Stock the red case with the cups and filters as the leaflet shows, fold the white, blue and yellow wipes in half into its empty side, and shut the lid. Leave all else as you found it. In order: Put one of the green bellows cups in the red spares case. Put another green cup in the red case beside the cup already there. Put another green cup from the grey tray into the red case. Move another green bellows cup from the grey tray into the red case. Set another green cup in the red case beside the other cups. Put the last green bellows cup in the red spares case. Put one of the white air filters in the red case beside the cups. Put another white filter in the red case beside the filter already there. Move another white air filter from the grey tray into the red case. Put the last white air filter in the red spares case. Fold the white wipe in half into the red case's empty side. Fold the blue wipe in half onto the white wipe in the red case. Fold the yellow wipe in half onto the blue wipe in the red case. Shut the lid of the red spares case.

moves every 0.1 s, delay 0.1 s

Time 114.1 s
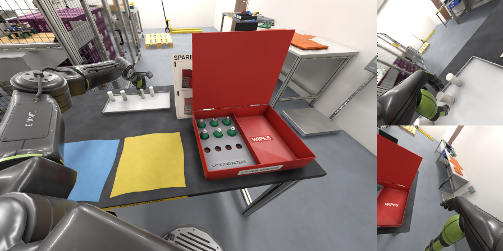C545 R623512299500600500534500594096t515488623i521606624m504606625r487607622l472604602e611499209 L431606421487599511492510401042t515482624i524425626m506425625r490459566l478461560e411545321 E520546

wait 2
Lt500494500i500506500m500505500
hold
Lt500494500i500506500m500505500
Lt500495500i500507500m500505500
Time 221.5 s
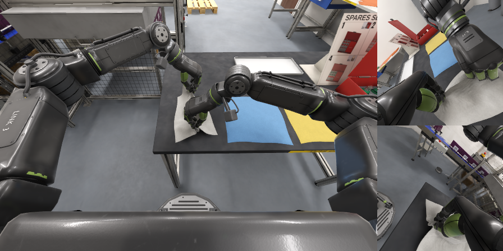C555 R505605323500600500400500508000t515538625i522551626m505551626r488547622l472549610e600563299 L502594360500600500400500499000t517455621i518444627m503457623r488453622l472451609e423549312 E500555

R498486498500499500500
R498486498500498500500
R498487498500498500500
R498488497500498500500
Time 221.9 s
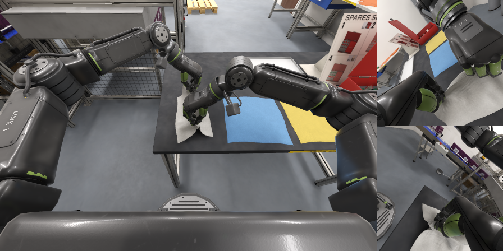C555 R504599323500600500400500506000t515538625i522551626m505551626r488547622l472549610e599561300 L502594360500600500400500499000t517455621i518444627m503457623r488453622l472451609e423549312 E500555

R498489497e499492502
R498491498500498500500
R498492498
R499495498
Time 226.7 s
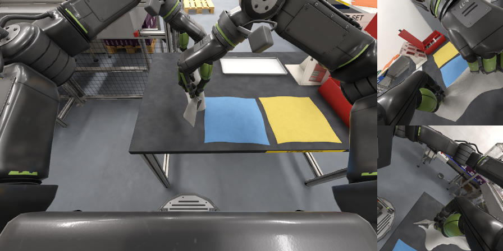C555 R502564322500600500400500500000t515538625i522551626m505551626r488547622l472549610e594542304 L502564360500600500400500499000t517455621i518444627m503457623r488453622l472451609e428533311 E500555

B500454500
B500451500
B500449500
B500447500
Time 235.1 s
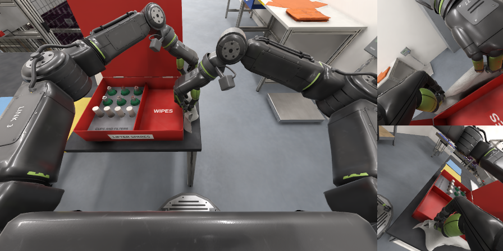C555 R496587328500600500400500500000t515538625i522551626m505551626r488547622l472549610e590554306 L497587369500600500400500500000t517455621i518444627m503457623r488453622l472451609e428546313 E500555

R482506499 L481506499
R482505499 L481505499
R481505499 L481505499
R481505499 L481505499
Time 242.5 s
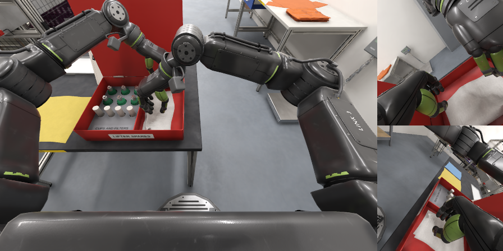C555 R474583323500600500400500501022t515528624i521565625m504565626r488566622l473568609e570550313 L474583364500600500400500500022t515472624i521435626m504434625r488435621l472432609e409545306 E500555

R538489491 L538489492
R538491492 L537491492
R536494492 L536494492
R533497493 L532496493
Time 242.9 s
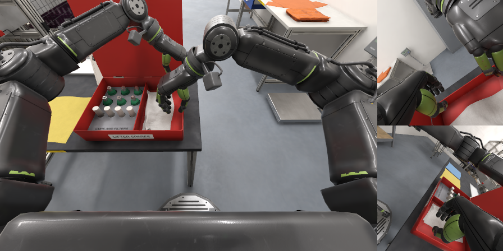C555 R490579319500600500400500501022t515528624i521565625m504565626r488566622l473568609e584549309 L490579361500600500400500500022t515472624i521435626m504434625r488435621l472432609e416543309 E500555

R526498495 L525497495e516495505
R518498496 L518498496
R509498497 L509498497
hold
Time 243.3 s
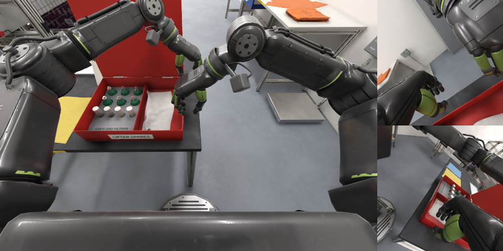C555 R500578318500600500400500501022t515528624i521565625m504565626r488566622l473568609e594550304 L500579360500600500400500500022t515472624i521435626m504434625r488435621l472432609e422541311 E500555

hold
hold
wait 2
R499500499 L499500499
hold
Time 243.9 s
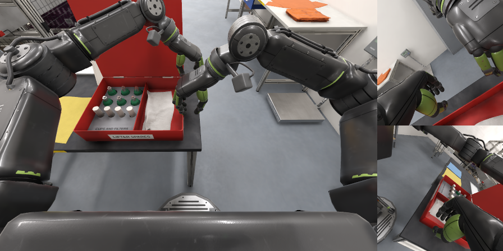C555 R500578318500600500400500501022t515528624i521565625m504565626r488566622l473568609e595550304 L500579359500600500400500500022t515472624i521435626m504434625r488435621l472432609e423541311 E500555

hold
hold
B500501500
B500504500
B500509500
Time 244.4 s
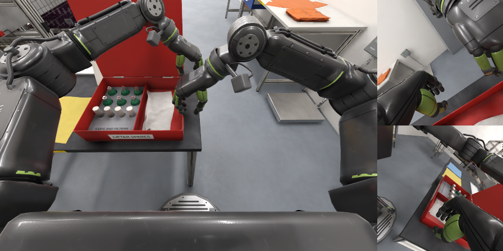C555 R500579318500600500400500501022t515528624i521565625m504565626r488566622l473568609e595550304 L500579360500600500400500500022t515472624i521435626m504434625r488435621l472432609e422541311 E500555

B500515500
B500520500
B500525500
B500530500
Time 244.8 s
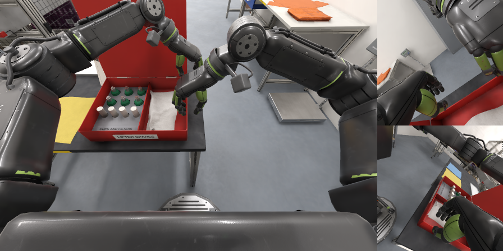C555 R500579318500600500400500501022t515528624i521565625m504565626r488566622l473568609e594550304 L499579360500600500400500500022t515472624i521435626m504434625r488435621l472432609e422541311 E500555

B500534500
B501538500
B501542499
B500546499
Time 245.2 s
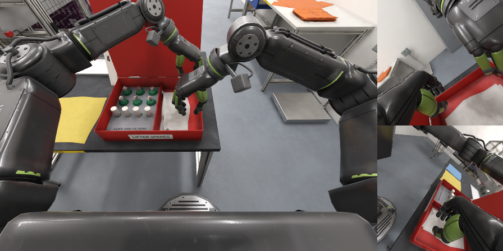C555 R500579318500600500400500501022t515528624i521565625m504565626r488566622l473568609e594550304 L499579360500600500400500500022t515472624i521435626m504434625r488435621l472432609e422542311 E500555

B500550500
B500553500
B501557500
B501559499
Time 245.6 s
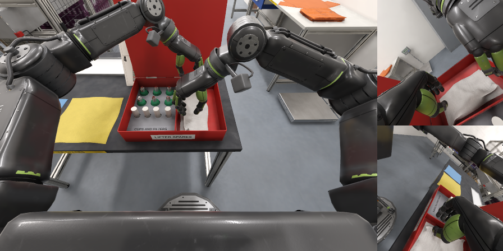C555 R500579318500600500400500501022t515528624i521565625m504565626r488566622l473568609e594550304 L499579360500600500400500500022t515472624i521435626m504434625r488435621l472432609e422541311 E500555

R499499500 B500562499
B500564500
B501567500
B501568499
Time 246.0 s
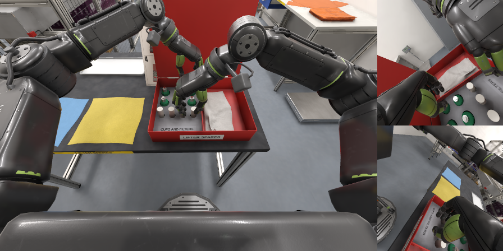C555 R500579318500600500400500501022t515528624i521565625m504565626r488566622l473568609e594550304 L499579359500600500400500500022t515472624i521435626m504434625r488435621l472432609e422541311 E500555

B500570499
R499499499 B500571500
B501571500
B501571500
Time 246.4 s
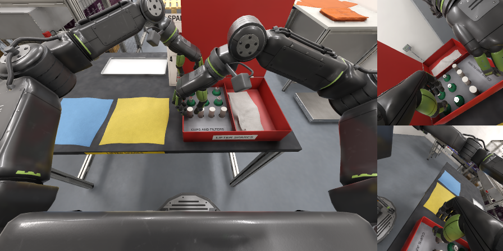C555 R500579318500600500400500501022t515528624i521565625m504565626r488566622l473568609e595550304 L500579360500600500400500500022t515472624i521435626m504434625r488435621l472432609e423541311 E500555

B500571499
B500570499
B501569499
B501569500
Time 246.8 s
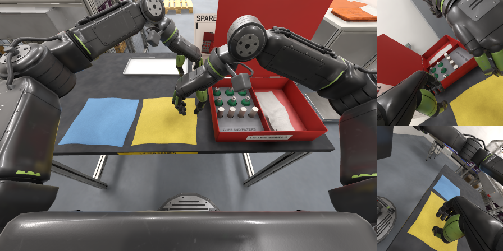C555 R500578318500600500400500501022t515528624i521565625m504565626r488566622l473568609e595550304 L500579360500600500400500500022t515472624i521435626m504434625r488435621l472432609e423541311 E500555

B500567500
B500566500
B501563499
B501561499
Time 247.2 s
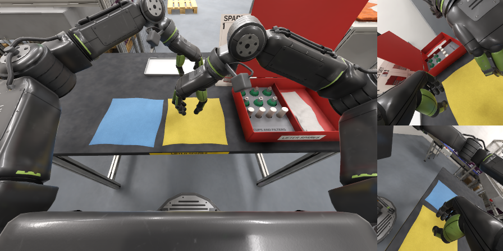C555 R500578318500600500400500501022t515528624i521565625m504565626r488566622l473568609e595550304 L500579360500600500400500500022t515472624i521435626m504434625r488435621l472432609e423541311 E500555

B500558500
B500554500
B500551500
B500548499
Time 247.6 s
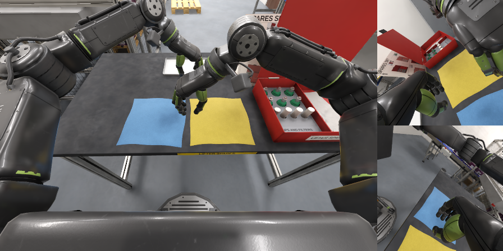C555 R500578318500600500400500501022t515528624i521565625m504565626r488566622l473568609e595550304 L500579360500600500400500500022t515472624i521435626m504434625r488435621l472432609e423541311 E500555

B501544499
B501539500
B500535500
B500531500
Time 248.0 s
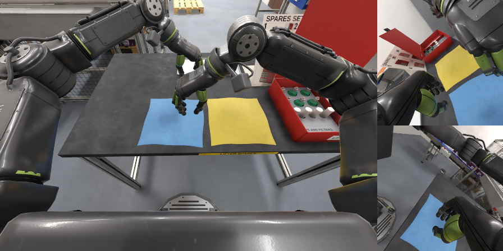C555 R500578318500600500400500501022t515528624i521565625m504565626r488566622l473568609e595550304 L500579360501600500400501500022t515472624i521435626m504434625r488435621l472432609e423541311 E500555

B500526500
B500522500
B500517500
B500512500
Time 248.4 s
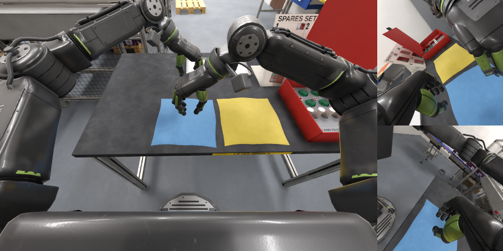C555 R500578318500600500400500501022t515528624i521565625m504565626r488566622l473568609e595550304 L500579360500600500400500500022t515472624i521435626m504434625r488435621l472432609e423541311 E500555

B500506500
hold
hold
hold
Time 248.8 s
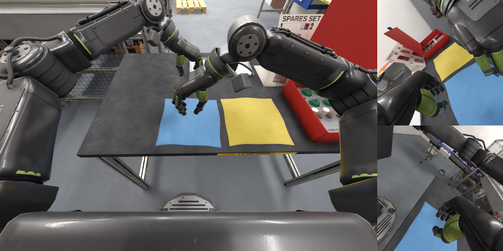C555 R500578318500600500400500501022t515528624i521565625m504565626r488566622l473568609e595550304 L500579360500600500400500500022t515472624i521435626m504434625r488435621l472432609e423541311 E500555

hold
hold
R498507497t500496500i500504500m500504500r500504500l500504500 L499507498t500503500i500497500m500497501r500496500l500496500
R498516495t500490500i500510500m500510500r500510500l500510500 L501516497t500510500i500490500m500490501r500490500l500490500
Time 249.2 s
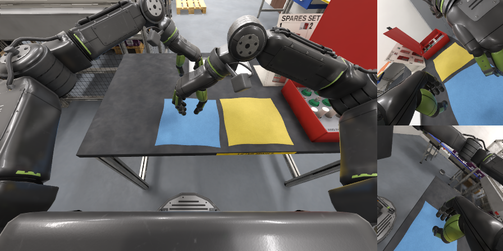C555 R500578318500600500400500501022t515528624i521565625m504565626r488566622l473568609e595550304 L500579360500600500400500500022t515472624i521435626m504434625r488435621l472432609e423541311 E500555

R499524494 L502524496
R499529494500499500500 L502529495r500494500
R498533494 L501532496
R498535495 L501534496e499515500
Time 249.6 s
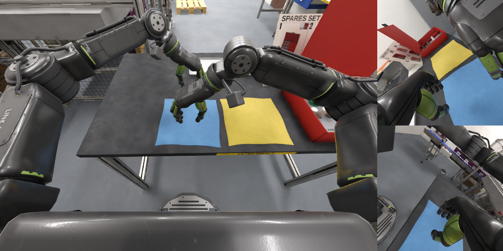C555 R499587316500600500400500501040t515520624i521574625m504574626r488575622l473577609e596556303 L500587359500600500400500500040t515480625i521426626m504425626r488425621l472423609e421547311 E500555

R499535496 L500535497
R500534497 L500533498
R499529499e502512496 L500529499
R500524499 L500524499
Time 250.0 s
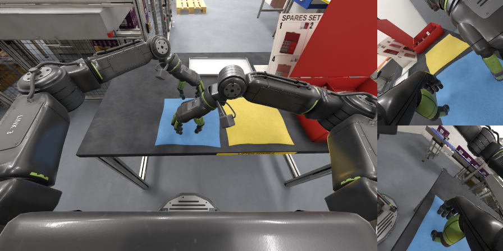C555 R499603314500600500400500500042t515518624i521575625m504575626r488576622l473577609e596564301 L501604358500600500400500500042t515482624i521425626m504424626r488424621l472423609e421554311 E500555

R500518499 L500517499
R500512499 L500512499
R500505499 L500505499
hold
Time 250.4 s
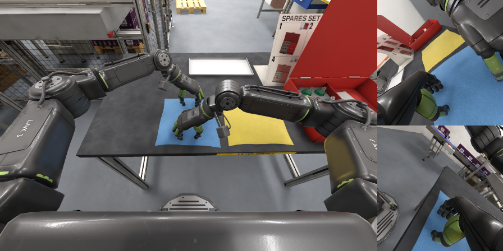C555 R499612314500600500400500500042t515518624i521575625m504575626r488576622l473577609e597568300 L501613357500600500400500500042t515482624i521425626m504424626r488424621l472423609e421559310 E500555

R499499499
hold
L500499499
R500500499 L500500499
R500501499 L500501499
R500501499 L500501499
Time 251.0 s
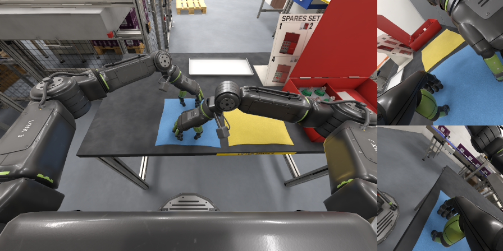C555 R499613314500600500400500500042t515518624i521575625m504575626r488576622l473577609e596568300 L501613358500600500400500500042t515482624i521425626m504424626r488424621l472423609e421559311 E500555

R500501499 L499501499
hold
Lm501500500
Lm501500499
Li500500499
Rt500506500i500494500m500494500r500494500l500493500 Lt500494500i500507500m500506500r500506500l500506500
Rt500512500i500488500m500488500r500488500l500487500 Lt500488500i500512500m500511500r500512500l500512500
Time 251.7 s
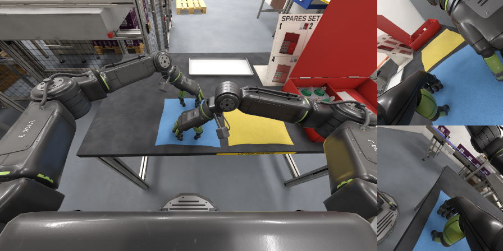C554 R499613314500600500400500500042t515518624i521575625m504575625r488576622l473577609e596569300 L501614358501600500400501500042t515482624i521425626m505425625r488424621l472423609e421560311 E500555

Rt500512500i500488500m500488500r500488500l500489500 Lt500488500i500512500m500511500
Rt500507499i500497499m500497499r500495500l500496500 Lt501493499i500505499m500501500r500505500l501505500
Rt502518495i500492498m501494498r500495500l500496500 Lt502483495i499512497m500504499r500505500l501505500
Rt503528490i499487496m501492497r500496500l500496500 L499501499t503474490i499516495m500507498r500505500
